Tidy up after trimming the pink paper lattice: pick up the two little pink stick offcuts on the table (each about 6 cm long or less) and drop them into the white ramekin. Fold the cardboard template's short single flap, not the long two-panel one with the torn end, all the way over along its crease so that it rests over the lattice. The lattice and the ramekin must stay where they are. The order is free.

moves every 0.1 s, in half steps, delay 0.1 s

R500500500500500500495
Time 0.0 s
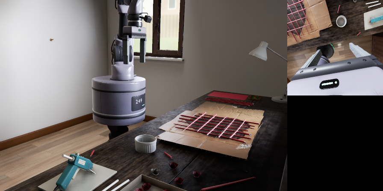C512 R490523521500600500444500417110e475440597

R494508493500504500500
R485522484500512500485
R473542468500520500500
R462558453500530500489
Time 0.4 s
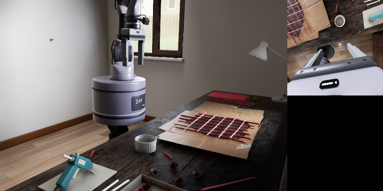C512 R488527518500600500439500421095e475441596

R455568444500536500500
R453572444498536499489
R451572443497536501500
R451570443497538501489
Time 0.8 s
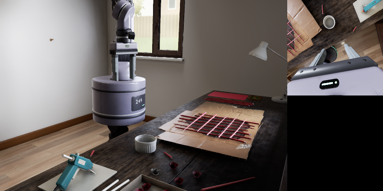C512 R478542507500600501420501439073e473448583

R451572443497538501500
R451572443497538501489
R452574441496538500500
R452576441496538500490
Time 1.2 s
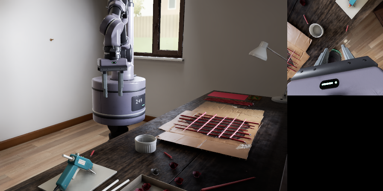C512 R468557494500600501406501465051e469460570

R451578443497536501500
R451580443497536501491
R454584446497536501500
R459586450496532500500
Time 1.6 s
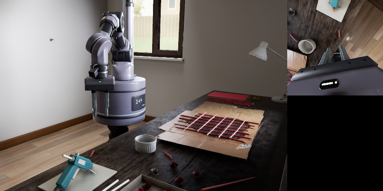C512 R457575482500600502400500492032e463477558

R470576461496524500500
R481558476497514501500
R492536488
R498514495496502500497
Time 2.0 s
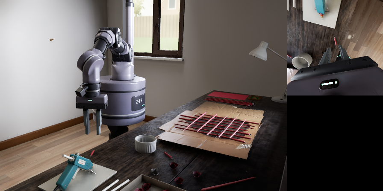C512 R451590476500600502400500508032e459496551

R499502497496500500497
hold
hold
hold
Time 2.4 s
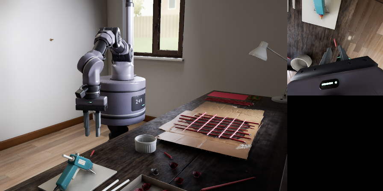C512 R451590475500600499400500508029e459496551

R498520495498500499500
R497544490494500500500
R494564487491498501500
R495572490491498501500
R497560492493498502500
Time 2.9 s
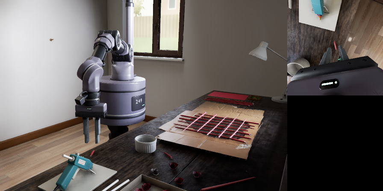C512 R450599474500600496400500507029e459500550

R498540495496500500500
R500520500
hold
hold
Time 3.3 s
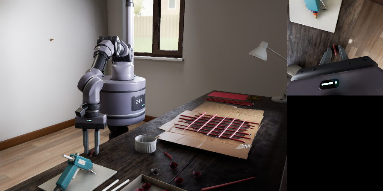C512 R450609473500600494400500507029e458506549

R500500500500500500471
hold
hold
hold
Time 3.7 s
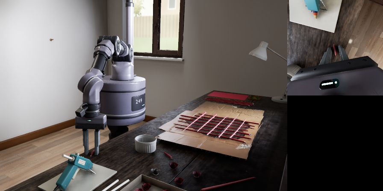C512 R450609473500600493400500507019e458505549

hold
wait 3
R500482500
R503462499
R518440505500498500500
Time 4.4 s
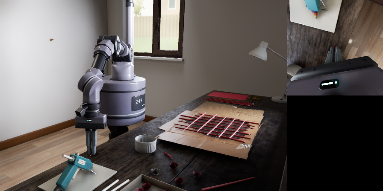C512 R450607473500600493400500507006e458504549

R535430509502494501500
R560440516504490500500
R581462522506488500500
R591482524506488500500
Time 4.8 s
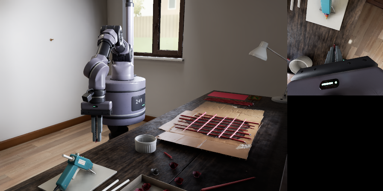C512 R458594475500600493400500502006e463492551

R597494526504486500500
R597498526504486500500
R597500526504486500500
R598504524505486498500
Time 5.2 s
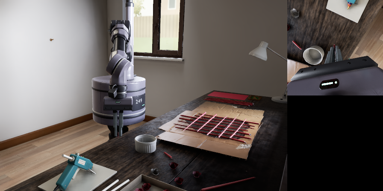C512 R478591480499600496400499493006e474487553

R595510526505486498500
R582530521504488500500
R565548516503492499500
R535552509501496498500
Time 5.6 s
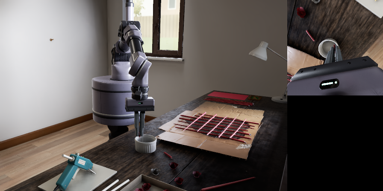C512 R498594485499600500402499482006e485489554

R511542504
R500522500
hold
hold
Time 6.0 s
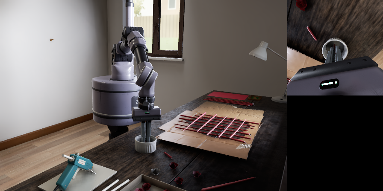C512 R503603486500600500402500481006e487494553

hold
hold
R500502500500500500514
hold
hold
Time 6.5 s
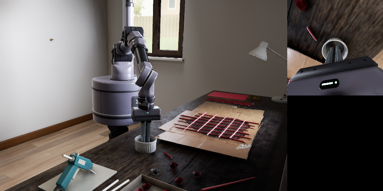C512 R503603486500600500402500481006e487494553

hold
hold
hold
hold
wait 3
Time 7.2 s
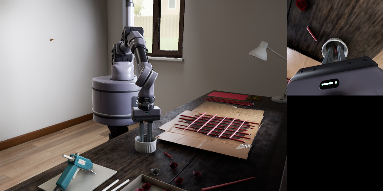C512 R503603486500600500402500481020e487494553

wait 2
R500482500
R503462497498498499503
R518448487494492498500
R536446473491486496506
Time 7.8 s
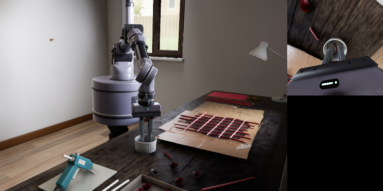C512 R504598485501600499402500479020e487491553

R555462461485482494500
R567484453481478493509
R568500451479476492500
R565512454479476492500
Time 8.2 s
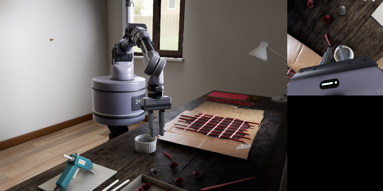C512 R516591476506599488406501465029e491490555

R548520465483482494500
R528526478489490496500
R512518490
hold
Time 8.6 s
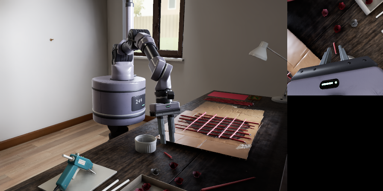C512 R525595470510597479411500455029e494497554

R500502500
hold
R500504500
R502516501
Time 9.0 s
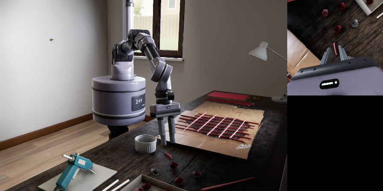C512 R525596470511597479411500455029e495497554

R502530501500502500500
R503544499
R503550499500502500500
R502542501
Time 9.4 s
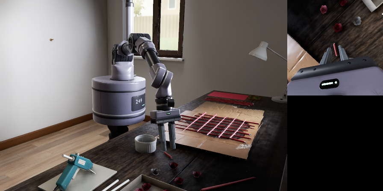C512 R525603470510597479410500456029e495502553

R499528502
R500514500
hold
hold
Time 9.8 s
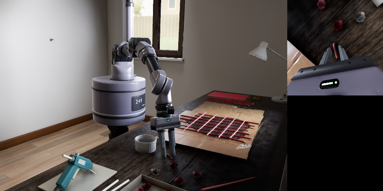C512 R525608470510597479410500456029e495507552

R500500500498500499471
hold
R500500500
hold
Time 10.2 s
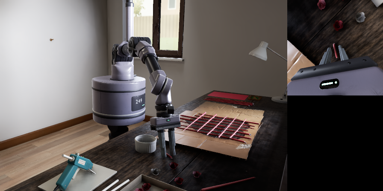C512 R525608470511597478410500456027e495506552

hold
hold
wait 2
R500480500
R497458501502500501500
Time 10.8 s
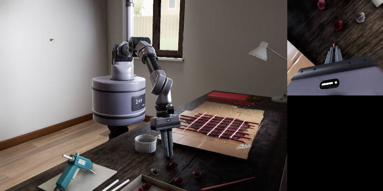C512 R525608470511597478410500456006e495506552

R486434510506500502500
R468424522509498505500
R445438539518496509500
R424466552525494514500
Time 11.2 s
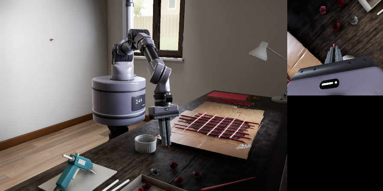C512 R522596472510598480411500455006e494495554

R419502555527494514500
R427530551523494513500
R453544533516496508500
R482544514
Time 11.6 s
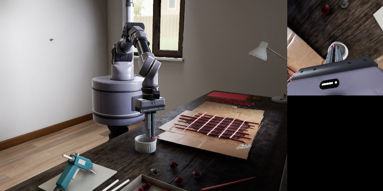C512 R506594483502600497413500451006e488490554

R494528504
hold
hold
hold
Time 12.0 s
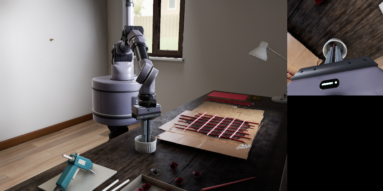C512 R503600485500600500413500451006e487493553

R500502500500500500514
R500500500
hold
hold
hold
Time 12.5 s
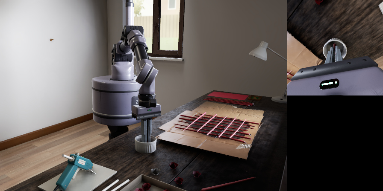C512 R504600485500600500413500451011e487493553

hold
hold
hold
R502482501
R506464500501500498508
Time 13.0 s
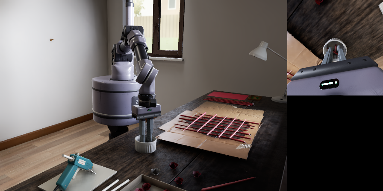C512 R504600485500600500413500451020e487493553

R525456497499500487500
R545458494497500475516
R559470492497500469500
R562486494498500465519
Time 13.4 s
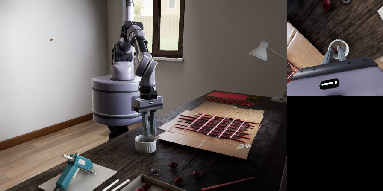C512 R509592484510600498413508451025e486487555

R565494493497500463500
R566496491497500463508
R566498491495500462500
R563500492495500462508
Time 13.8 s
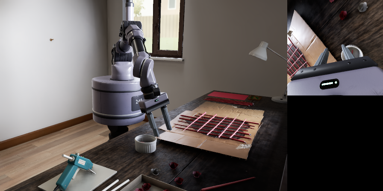C512 R523589483534594496418528450052e485488554

R563498492495500462500
R564496490495500462509
R564498490495500462500
R564498490495500462508
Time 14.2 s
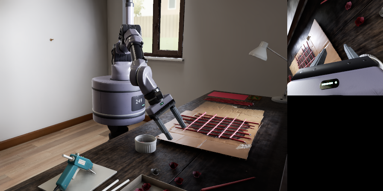C512 R537589481558581494428547449069e484493552

R563500492495502462500
R562500494496502460507
R560504493495500462500
R556508494495500462505
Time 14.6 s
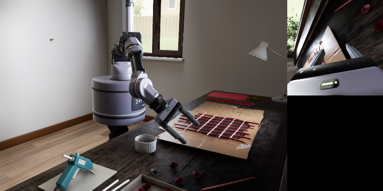C512 R551589479577563491443563447084e485502550

R547516494497502463500
R536522496496502464500
R524524498496502471500
R511522500497502480500
